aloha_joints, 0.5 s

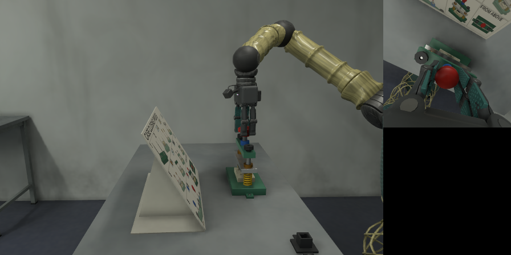R joints 141 44 50 117 121 75 53, 622 -188 200, 0 0 -100, 5 -100 0, 44. Torso joints 456. Camera 946 785 439, -14 -96 -22, -99 15 -2
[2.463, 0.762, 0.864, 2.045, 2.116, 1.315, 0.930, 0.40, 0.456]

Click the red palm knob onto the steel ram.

[2.454, 0.762, 0.857, 2.052, 2.103, 1.301, 0.935, 0.25, 0.456]
